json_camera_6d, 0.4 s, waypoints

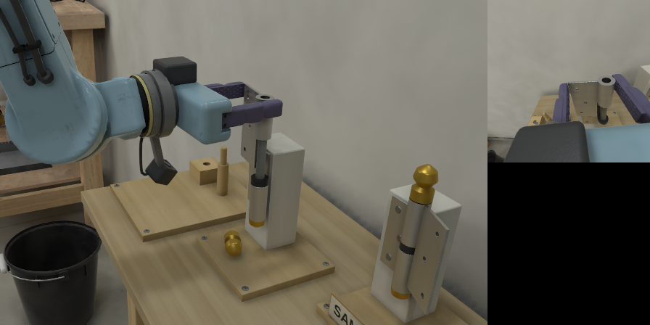R -8 -79 594, 83 -20 52, 55 37 -74, 59. Camera 371, 5 -90 -43
{"arm": {"position": [-0.008, -0.079, 0.594], "rotation": [0.049, -0.906, -0.420, 0.552, 0.374, -0.745], "gripper": 0.059}}

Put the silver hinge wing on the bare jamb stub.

{"arm": {"position": [-0.008, -0.071, 0.598], "rotation": [0.046, -0.907, -0.419, 0.553, 0.373, -0.745], "gripper": 0.049}}
